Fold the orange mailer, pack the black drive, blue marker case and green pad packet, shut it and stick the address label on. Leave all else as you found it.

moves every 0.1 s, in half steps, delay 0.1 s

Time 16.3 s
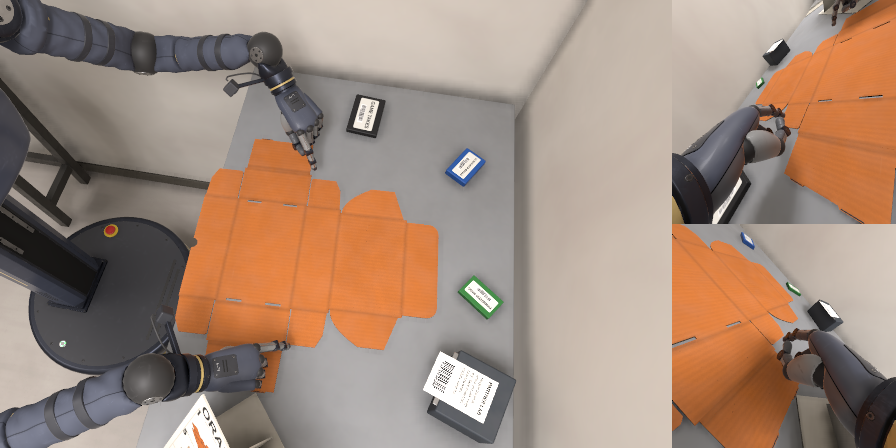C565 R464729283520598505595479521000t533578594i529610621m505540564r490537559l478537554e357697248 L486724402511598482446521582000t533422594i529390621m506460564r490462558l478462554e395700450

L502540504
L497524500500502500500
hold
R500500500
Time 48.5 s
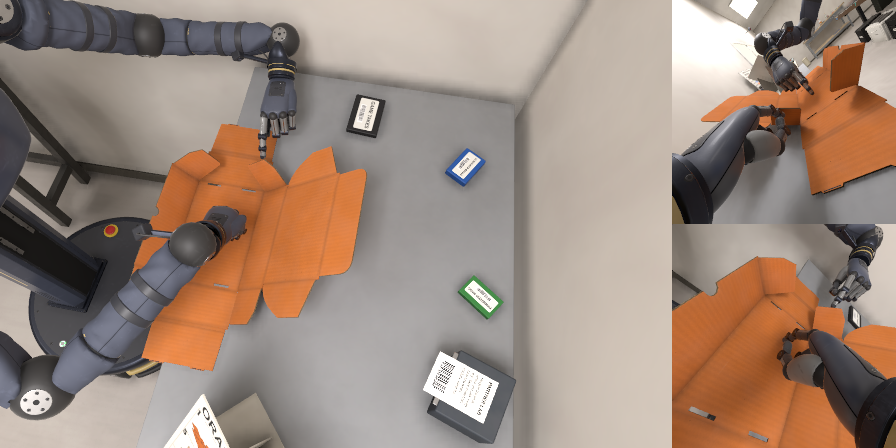C565 R443722344499600493518507598000t533578594i529609622m505540564r490537559l478537554e388689268 L466719405502589455513545588000t533422594i529390621m506460564r490462558l478463555e395694458

R468464473514506494500i500501500 L464474475516506501500e491488522
R461468453519512491500 L464480453518506501500
R452472434524516486500 L462484429523506499500
R443476423526516486500 L460488414527504498500
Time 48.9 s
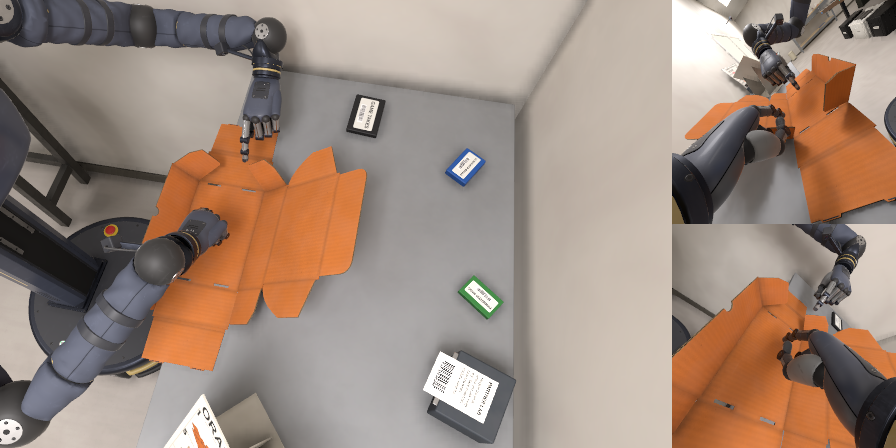C565 R435715336507600506526492596000t533578594i529610622m505540564r490537559l478537554e375691255 L458714396501595468517532593000t533422594i529390621m506460564r490462558l478463555e395692461

R435484420529516486500 L460494405527504498500
R432492423529518486500 L464500401525502499500
R431502431528518485500 L468506402525502499500
R428508439528518485500 L469510404527502498500
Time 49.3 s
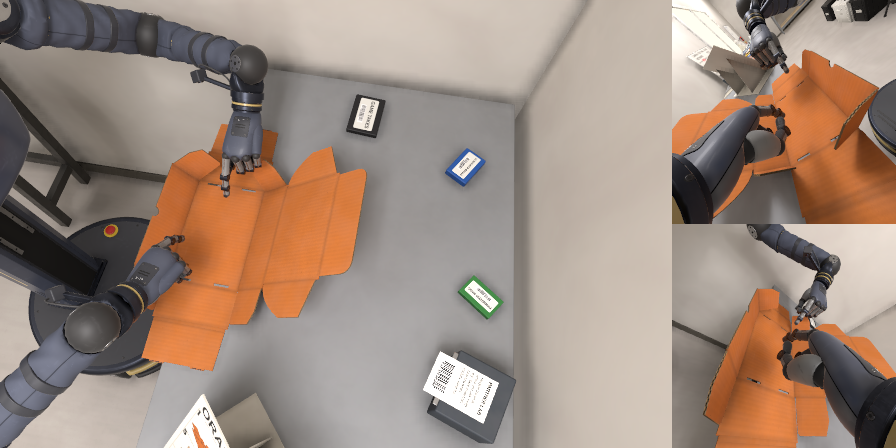C565 R421712320520595525536469588000t533578594i529610622m505540564r490537559l478537554e345689237 L451715375501599488519512597000t533422594i529390621m506460564r490462558l478463555e402693452

R426514451529518486500 L471516408527504498500
R422520461529518486500e374422460 L475520415524504498500
R431524472524516486500e397432476 L482520443517502499500
R444526484519514488500e415470500 L492518473510500498500
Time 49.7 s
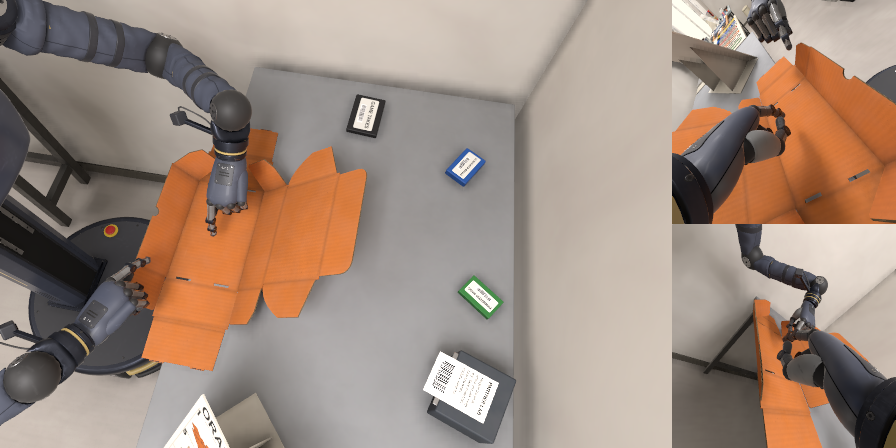C565 R404716311535584542542447573000t533578594i529610622m505540564r490537559l478537554e318675228 L445719358502600507521493597000t533422594i529390621m506460564r490462558l478463555e409694439

R449528493518514489500 L497520492506502500500
R445538501521516489500 L499532499
R438548505524518486500 L500546500500500500500
R441556508524520486500 L499546499
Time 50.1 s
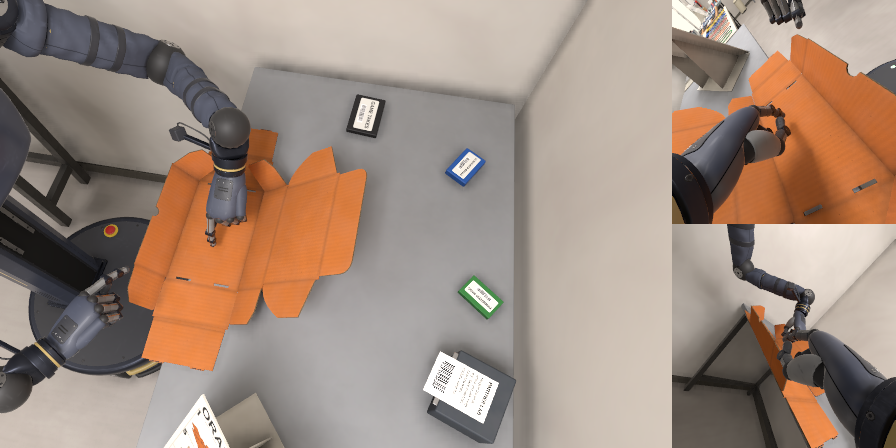C565 R394723311546574549544433560000t533578594i529610622m505540564r490537559l478537554e293684242 L446726357502600509522491597000t533422594i529390621m506460564r490462558l478463555e408696437

R454560515521520486500e405560641 L497532500
R475558515518518489500 L501518501
R496554507514516491500 Li500501500
R514548497512514492500
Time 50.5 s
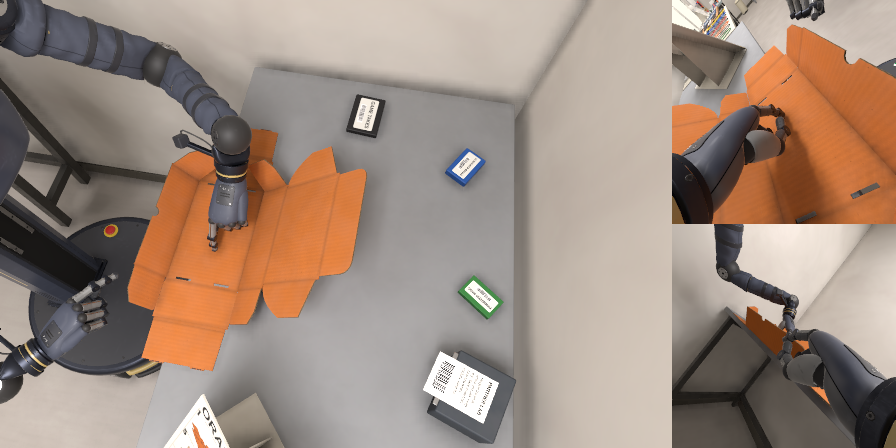C565 R388734313559563551545422543000t533578594i529610622m505540564r490537559l478537554e278696269 L445729357502600507522493597000t533422594i530389621m506460564r490462558l478463555e407697437

R528540485511514494500 L500510500i499502501
R530522479507510495500
R527502476504506498500 Li498502501
R530486473500498503500e524502459 Li498503501
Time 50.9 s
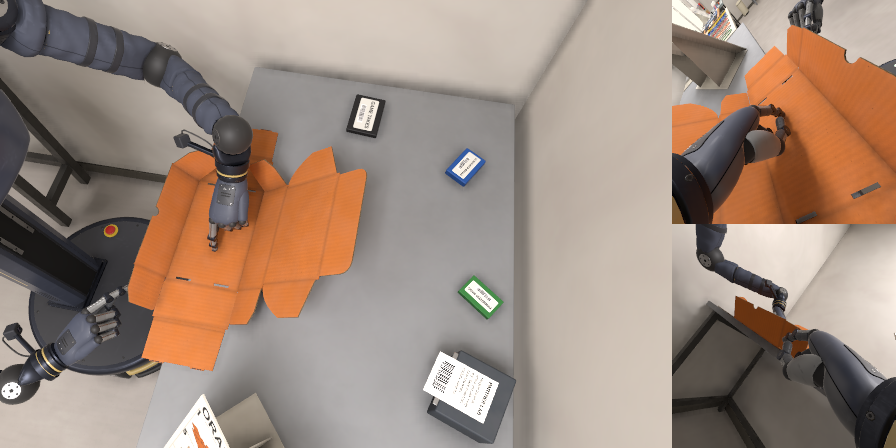C565 R394739310565557550545418535000t533578594i529610622m505540564r490537559l478537554e282702277 L445729357501600506522494597000t533422594i530389621m506460564r490462558l478463555e407697437

R539474473495488506500
R543470477492478509500
R542470484490472510500
R539472490489468512500 Li498503502
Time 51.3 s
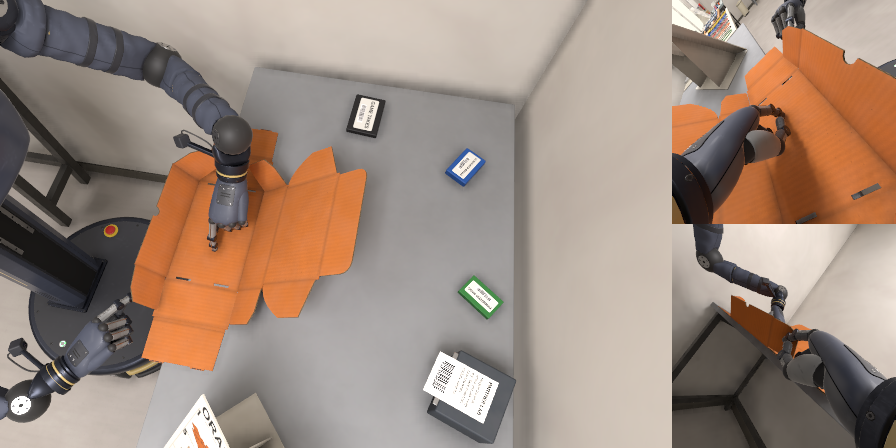C565 R402733305554563555544423546000t533578594i529608622m505540564r490537559l478537554e293700258 L445729357501600506522494597000t533422594i529390621m506460564r490462558l478463555e407697437

R541472494489468512500
R543474501488468510500i500503499
R543474507486468509500e595474438
R543478512489466506500i499504498
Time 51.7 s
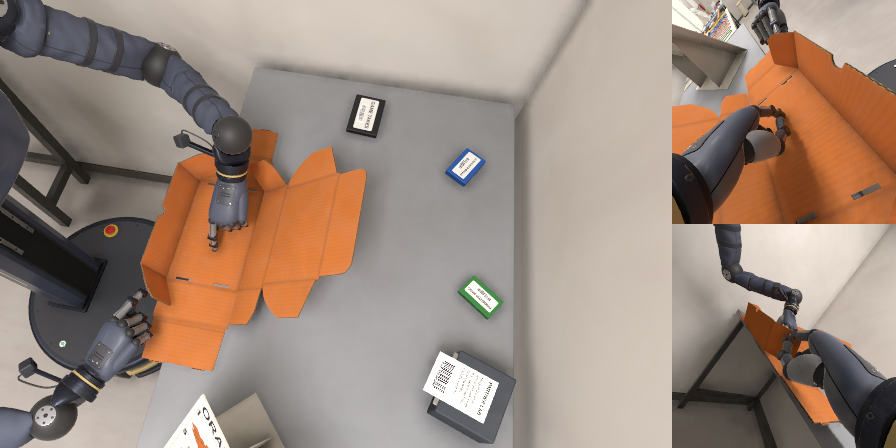C565 R411727306532573560534432565000t533578594i529608622m505540564r490537559l478537554e313695242 L445729357501600506522494597000t533422594i529390622m506460564r490462558l478463555e407697437

R542484520493466505500i499504498
R539488528496464502500i499504498
R538490532497464500500i500504498 Li498503500
R534496537499464501500
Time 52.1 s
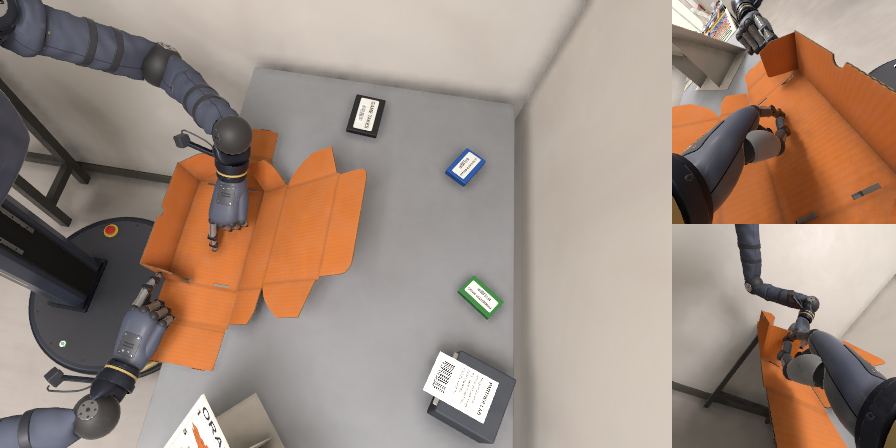C565 R418725312517575564518434573000t533578594i528610621m505540564r490537559l478537554e334698242 L445729357501600506522494597000t533422594i529390621m506460564r490462558l478463555e407697437

R527500539499464501500i500502499
R521504542497464500500i500503499
R516506542497466500500 Li498504502
R506504517497486500500i500501500
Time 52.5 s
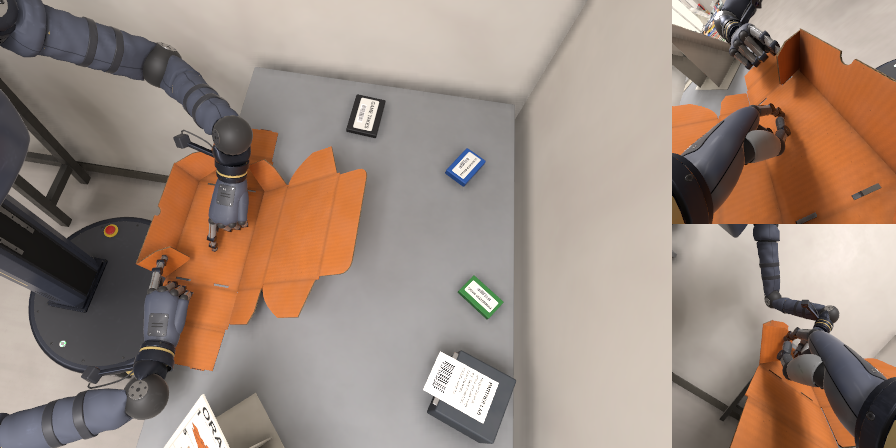C565 R421726320499576565498435576000t533578594i528613620m505540564r490537559l478537554e352701249 L445729357501600506522494597000t533422594i529389620m506460564r490462558l478463555e407697437

R497498483500514500500i501501500
R486496462501532501500e432488464
R479496458503536500500i501499501 Li497505502
R477500460501536499500i500497501
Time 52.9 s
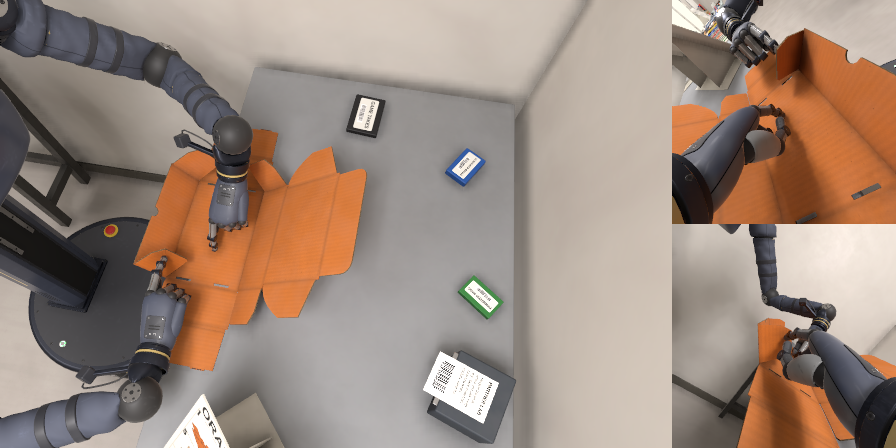C565 R419725314510576564511435575000t533578594i529614620m505540564r490537559l478537554e341699244 L445729357501600506522494597000t533422594i529390621m506460564r490462558l478463555e407697437

R475504466503534500500i500496502
R469508469503534500500
R464510472501536499500
R462516479506534497500
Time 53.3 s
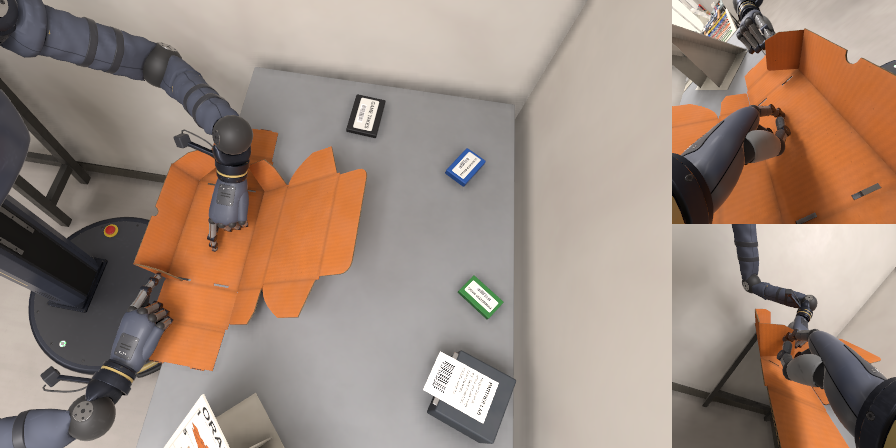C565 R413726307527575560530434569000t533578594i529610622m505540564r490537559l478537554e321695240 L445729357501600506522494597000t533422594i529390621m506460564r490462558l478463555e407697437

R464520486511532494500
R476516491510522495500
Li498505502
Li498505502
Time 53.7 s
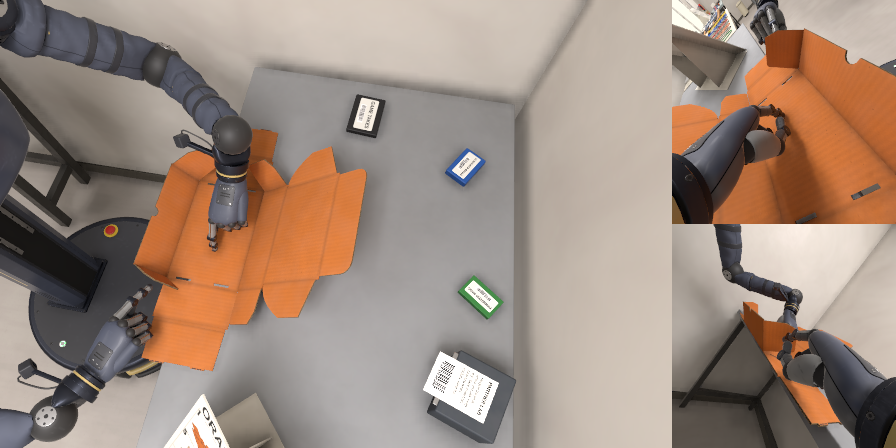C565 R408729305539570559539429559000t533578594i529610622m505540564r490537559l478537554e308695244 L445729357501600506522494597000t533422594i529390621m506460564r490462558l478463555e407697437

R503502500
hold
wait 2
R503502497
hold
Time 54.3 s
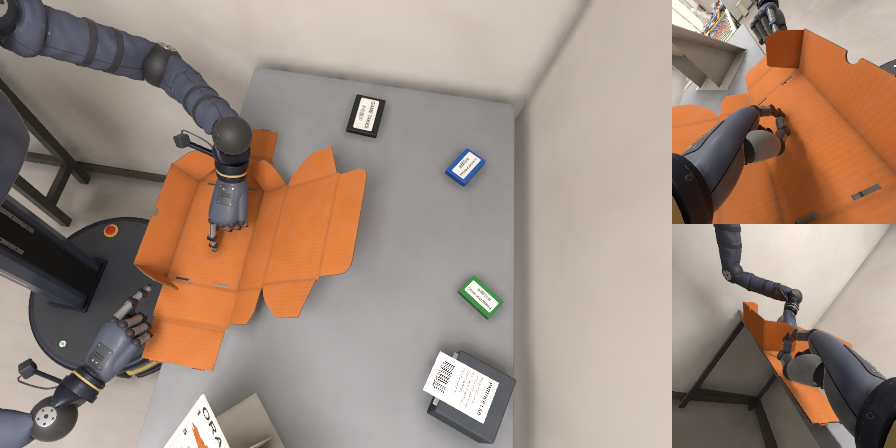C565 R408729305539570560539429559000t533578594i529610622m505540564r490537559l478537554e309695244 L445729357501600506522494597000t533422594i529390621m506460564r490462558l478463555e407697437

hold
R527502468492510500500e511486485
R554502438485520502500e522478474
R568504432480522504500
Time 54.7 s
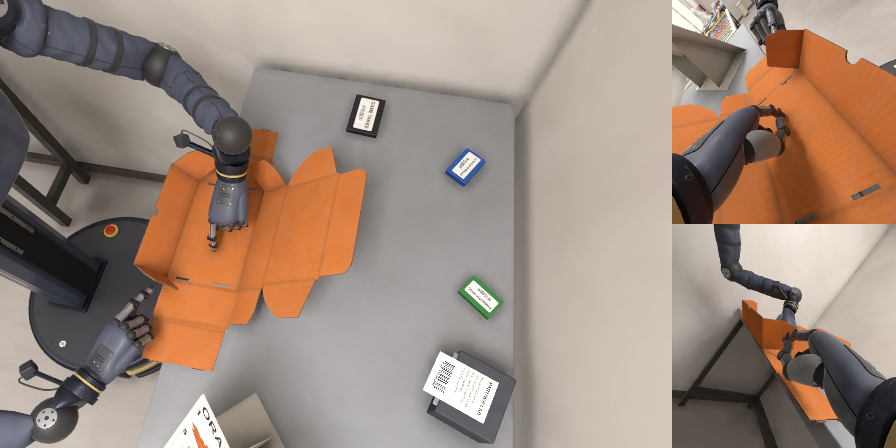C565 R412729300541573554542432560000t533578594i529610622m505540564r490537559l478537554e311693241 L445729357501600506522494597000t533422594i529390621m506460564r490462558l478463555e407697437

R576508442480522504500
R583506451482524502500 Li498505502
R589506460482526502500
R592506468479526502500e571476473
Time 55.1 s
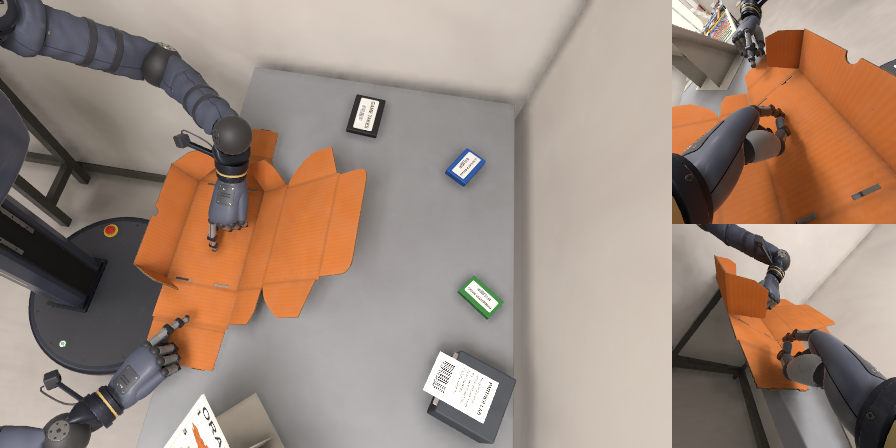C565 R430731288547580536553441561000t533578594i529610622m505540564r490537559l478537554e322691237 L445729357501600506522494597000t533422594i529390621m506460564r490462558l478463555e407697437

R593506477479524502500e582464470
R583506487480518504500e583466478
R571504497486510506500e573480491
R549506512493500507500e558498505
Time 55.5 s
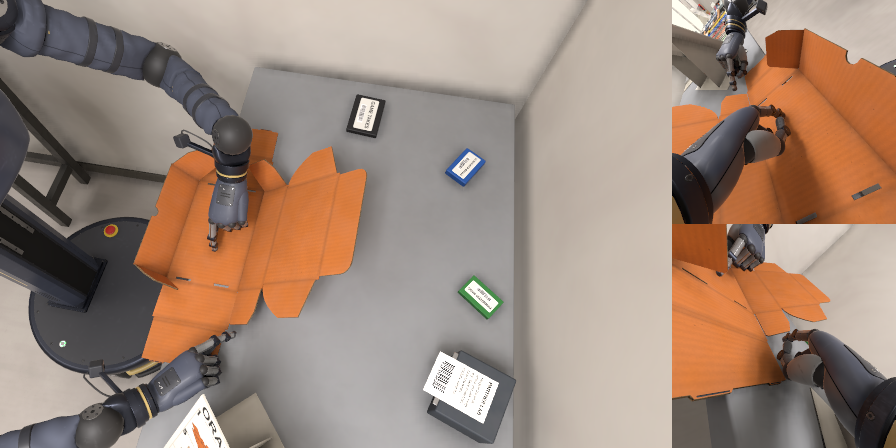C565 R448732283549585517564451560000t533578594i529610622m505540564r490537559l478537554e340685233 L445729357501600506522494597000t533422594i529390621m506460564r490462558l478463555e407697437

R531510523498492509500
R514514538
R505512545
R486492530501498501500i500501499
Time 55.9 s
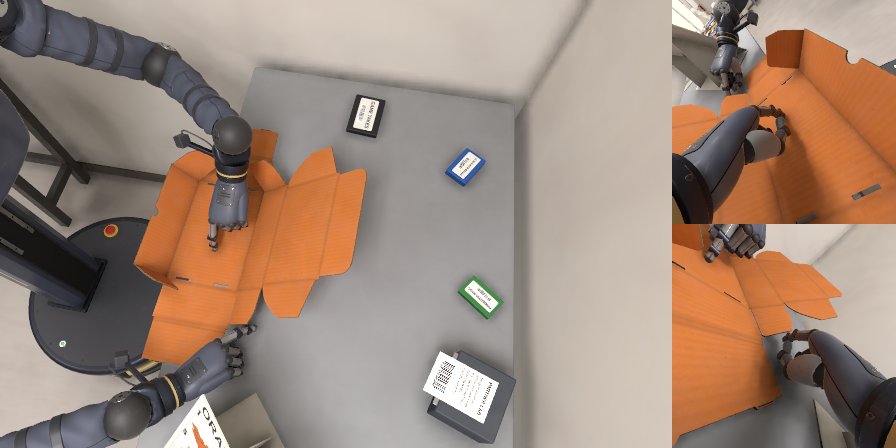C565 R454734289545588517564455563000t533578594i529609622m505540564r490537559l478537554e346688236 L445729357501600506522494597000t533422594i529390622m506460564r490462558l478463555e407697437

R469468510504498501500
R463460507509496502500
R465460517513494504500
R471464531516492504500 Li498504501
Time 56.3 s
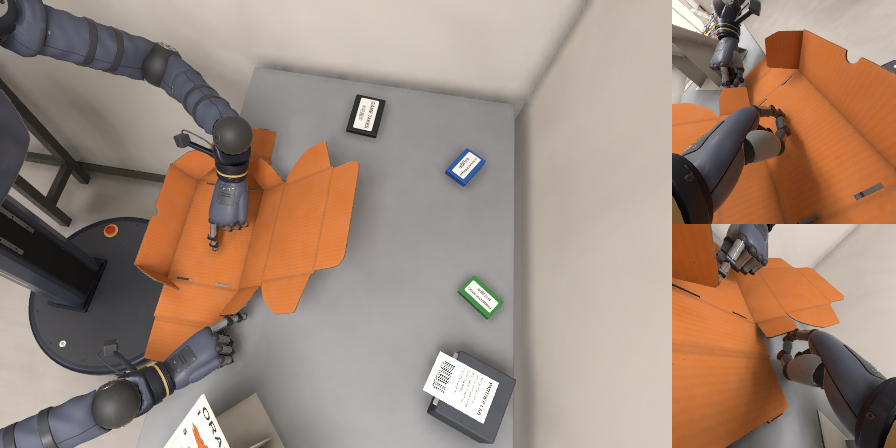C565 R447728293543587522563453562000t533578594i528610621m505540564r490537559l478537554e342683232 L445729357501600506522494597000t533422594i529391622m506460564r490462558l478463555e407697437

R479470540516492504500
R488478551516494504500
R497484560513494504500
R508494559509492502500 Li498503501
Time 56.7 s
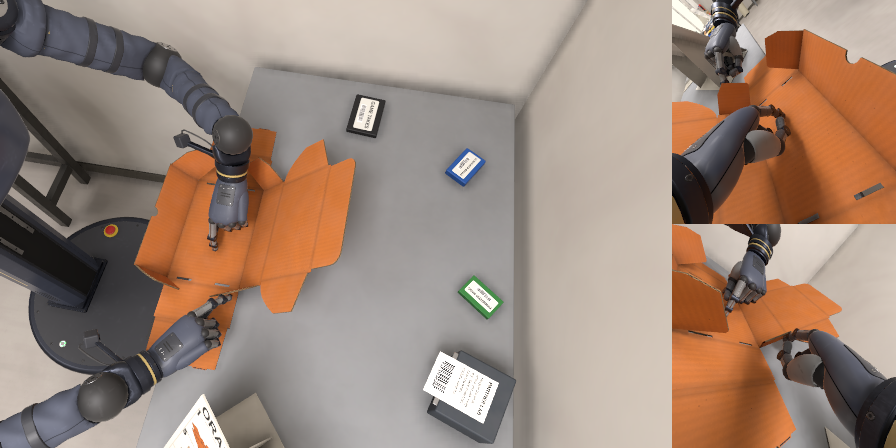C565 R443722302539585534562448559000t533578594i528609621m505540564r490537559l478537554e342685233 L445729357501600506522494597000t533422594i529391621m506460564r490462558l478463555e407697437

R518500557504492501500i501502499
R522508550
R517510535
R500502494
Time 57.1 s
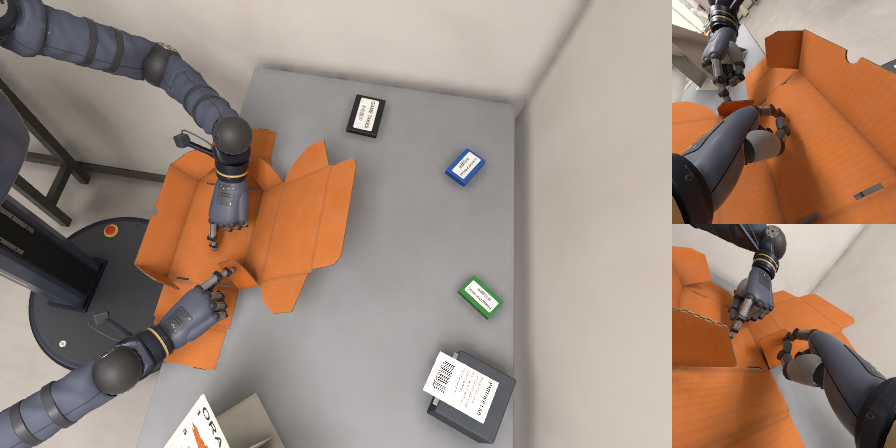C565 R446722314537585538560447560000t533578594i529610621m505540564r490537559l478537554e349690238 L445729357501600506522494597000t533422594i529390621m506460564r490462558l478463555e407697437

R483492457i501501500
R481494438496504499500
R489502435493508499500
R500514438489508498500i499499501
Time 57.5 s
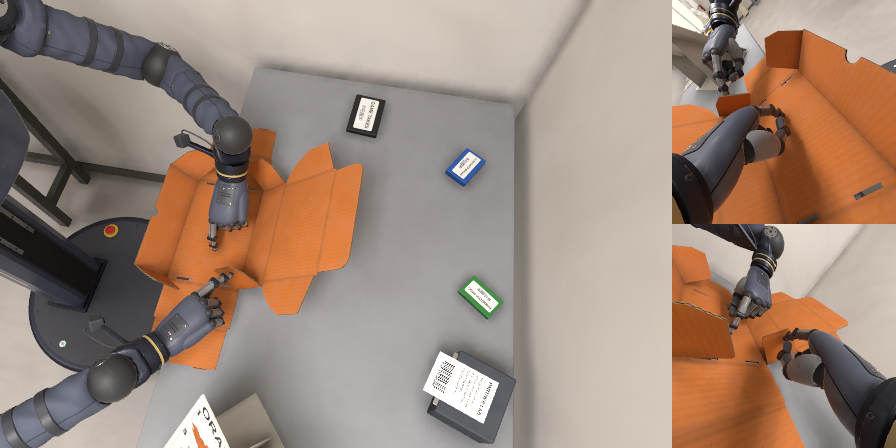C565 R443721305539585535561448560000t533578594i530611621m505540564r490537559l478537554e342684233 L445729357501600506522494597000t533422594i528391621m506460564r490462558l478463555e407697437

R511520444487508496500
R509516467491504498500
R504508487i500499500
hold
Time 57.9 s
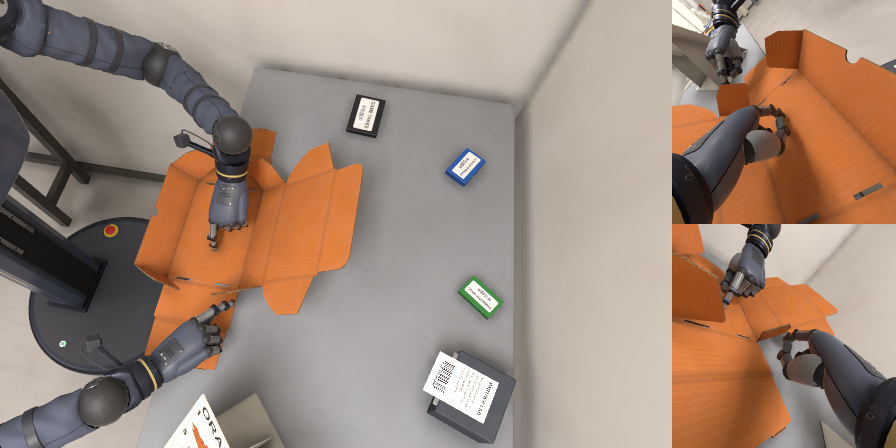C565 R444724296542587528562451561000t533578594i529611622m505540564r490537559l478537554e340683232 L445729357501600506522494597000t533422594i529391621m506460564r490462558l478463555e407697437

hold
R492490476 Li499503502
R478484456501500499500
R459490453508498494500
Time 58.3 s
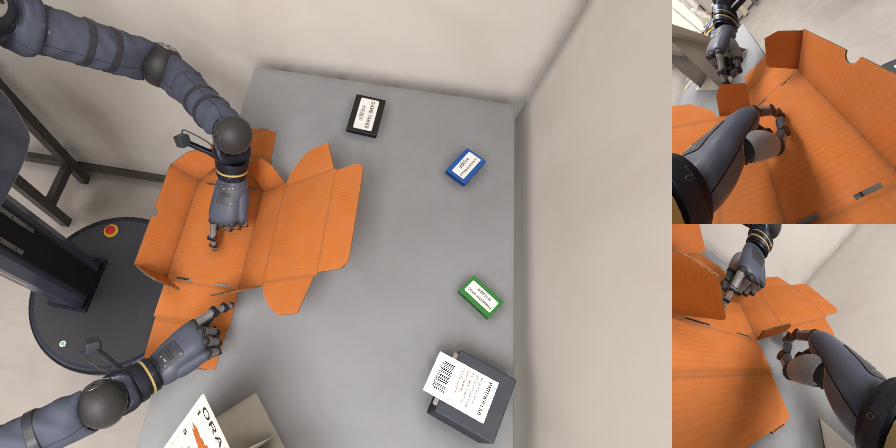C565 R443723292542587527562451561000t533578594i529610621m505540564r490537559l478537554e337681230 L445729357501600506522494597000t533422594i529390622m506460564r490462558l478463555e407697437

R439502460515496490500e421506503 Li498502501
R431506460519496485500e406524519
R428506460522496485500
R425506460523494484500
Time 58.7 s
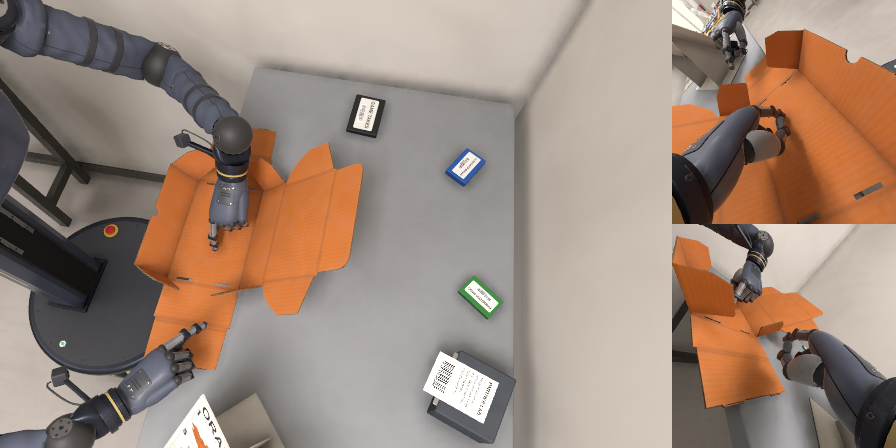C565 R430722283548579538556439556000t533578594i529610621m505540564r490537559l478537554e318684233 L445729357501600506522494597000t533422594i529390622m506460564r490462558l478463555e407697437

R422506458525494482500 Li499501500
R420506456525494482500e422554572
R419506458525494482500e437556580
R432508467521496486500e457544567 Li498502500
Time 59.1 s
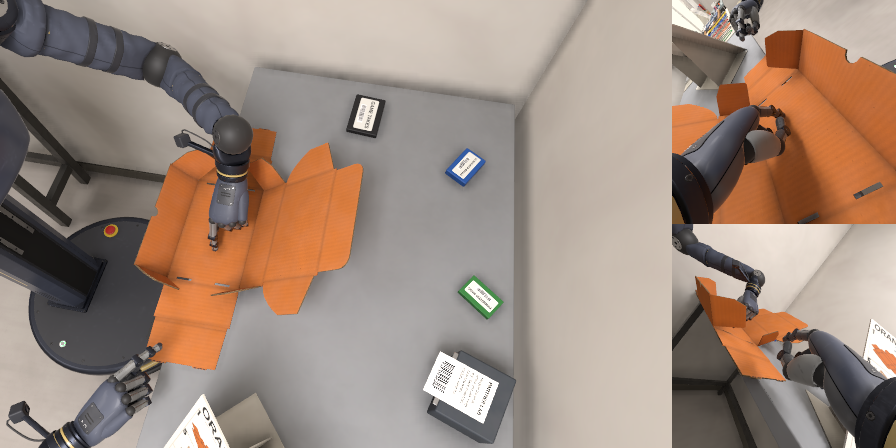C565 R413722275556564553544423546000t533578594i529610621m505540564r490537559l478537554e301695247 L445729357501600506522494597000t533422594i529390621m506460564r490462558l478463555e407697437

R465506484e482522535
R493504496503498500500
Li499503501
Li499504502
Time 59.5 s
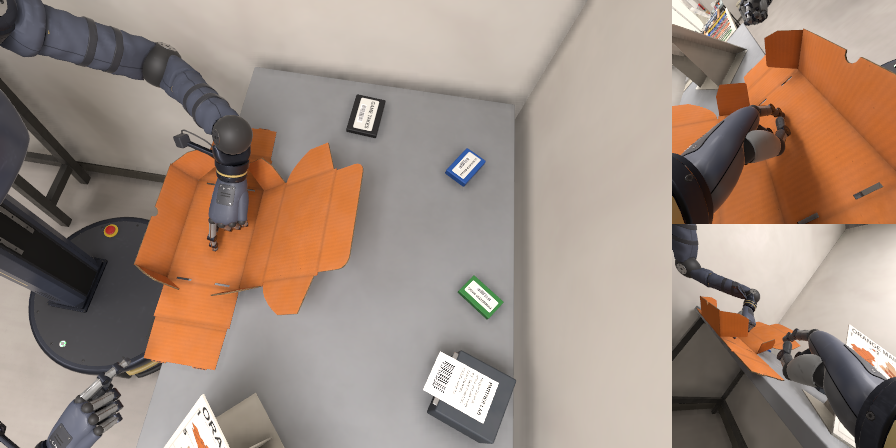C565 R406722271558557558540418541000t533578594i529610621m505540564r490537559l478537554e298698252 L445729357501600506522494597000t533422594i529390621m506460564r490462558l478463555e407697437

hold
hold
Rt499495506i498500500
Rt497477521i494499501m501501503r500501501
Rt491443531i491497502m501502506r500500502l501500501 Li498503501
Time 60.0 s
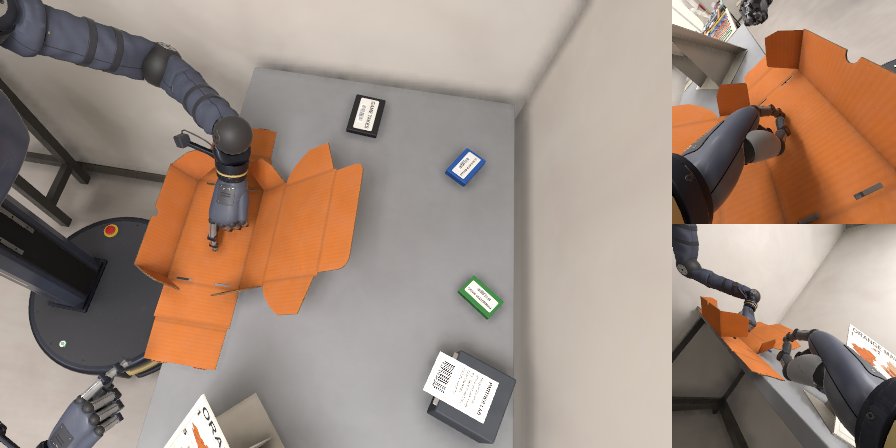C565 R406722272558557558540418541000t532571602i526610622m505540565r490538559l478537554e298698251 L445729357501600506522494597000t533422594i529390621m506460564r490462558l478463555e407697437

Rt487431524i490496502m501501507r500501505l501501503
Rt486437508i492496501m501501506r500501504
Rt490460497m500502505l500501504
Rm500502503r500501501l500501503
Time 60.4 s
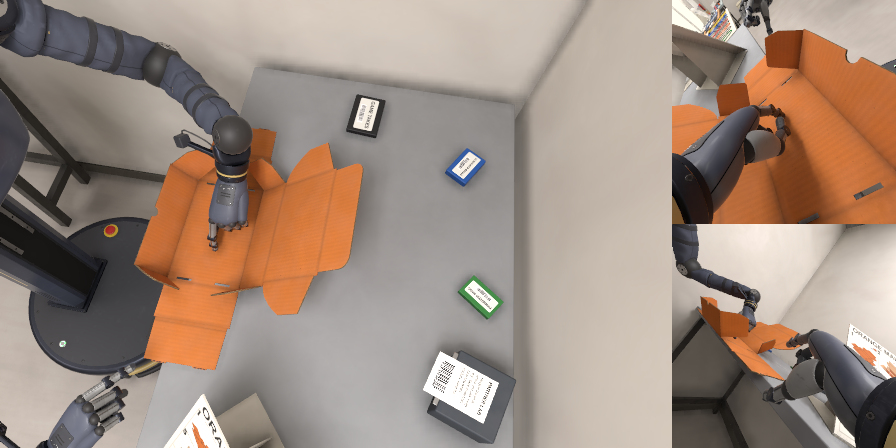C565 R406722272558557558540418541066t517492624i515605623m506543574r490539563l478538558e298698251 L445729357501600506522494597000t533422594i529390621m506460564r490462558l478463555e407697437

Rr500501501l501500501
Rr500501501l501501501
Rr500501502
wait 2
R483538509508508491500t500508501i500493502
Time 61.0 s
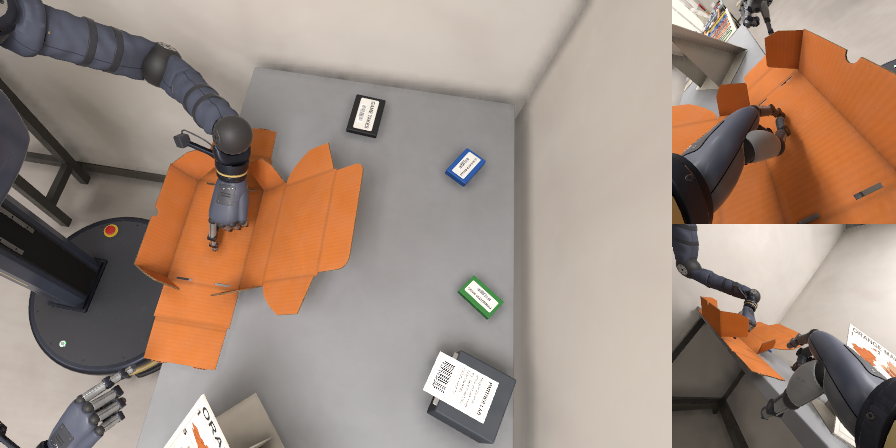C565 R406722272558557558540418541071t516488623i515605623m506543574r490540566l479539560e298698251 L445729357501600506522494597000t533422594i529390621m506460564r490462558l478463555e407697437

R467572518515516481500t500517501i500481502
R471582525518518478500e497570612
R490578526516518480500t499513500i500488500
R517580526516518480500i500496500l500500499
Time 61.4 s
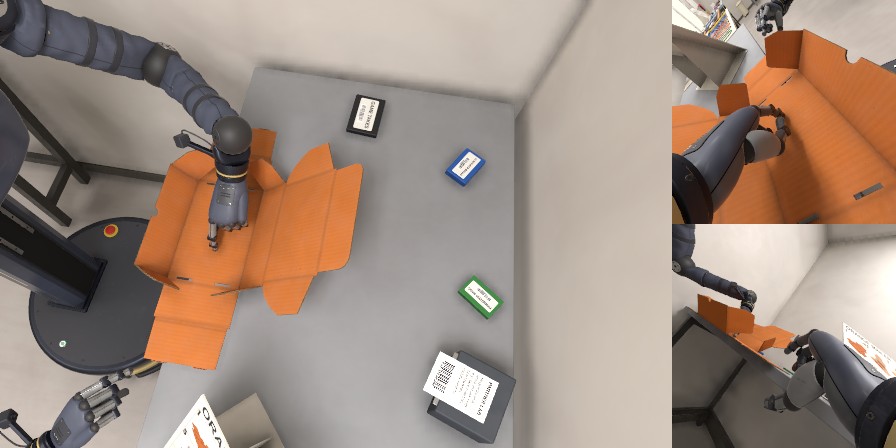C565 R401736275571543556533410528046t516504624i515587625m506543574r490540566l479539560e298711272 L445729357501600506522494597000t533422594i528390621m506460564r490462558l478463555e407697437

R531578526515516481500t500517499i501486499m500500497r500500498l500500498 Li499503502
R529556522509512487500t500506500i500495500m500500499r499500500l500500499
R521528519505506494500t500499500i499501500m500500501r500500501l500500501
R514508529i499506500e514510535 Li499501501
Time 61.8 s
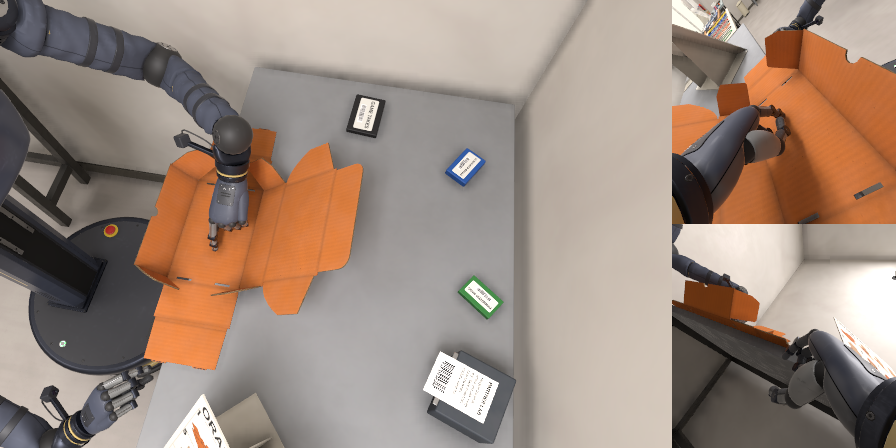C565 R407749280581528552523404516030t515516624i516578625m506543573r490540565l479539559e309718283 L445729357501600506522494597000t533422594i529390622m506460564r490462558l478463555e407697437

R510496539m500500501
R505476524
R500456503499498501500
R501440493499492501500
